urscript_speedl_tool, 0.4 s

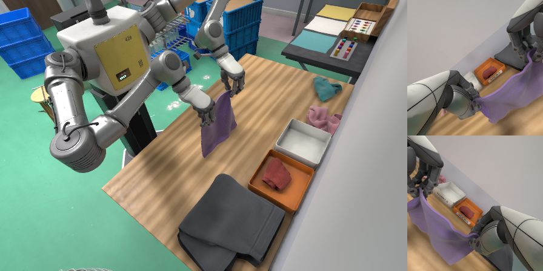R -35 559 527, 1 100 -1, 86 -1 -51, 0, tips 18 46 133, 26 59 135, 6 60 135, -11 54 131. L 74 559 674, 1 100 -2, -74 2 67, 0, tips 18 -47 133, 26 -62 136, 6 -58 134, -11 -54 132. Base. Camera 1601, -5 78 63, 100 7 0

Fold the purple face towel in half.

speedl(in_tool([-0.008, 0.060, 0.028, 0.12, -0.01, 0.00]), a=5) # right
rq_move(255) # right
set_thumb([0.000, 0.000, 0.000]) # right
set_index([0.000, 0.000, 0.000]) # right
set_middle([0.000, 0.000, 0.000]) # right
set_ring([0.000, 0.000, 0.000]) # right
speedl(in_tool([-0.006, -0.061, 0.029, -0.13, 0.00, 0.00]), a=5) # left
rq_move(255) # left
set_thumb([0.000, 0.000, 0.000]) # left
set_index([0.000, 0.000, 0.000]) # left
set_middle([0.000, 0.000, 0.000]) # left
set_ring([0.000, 0.000, 0.000]) # left
set_base([0.000, 0.000, 0.000])
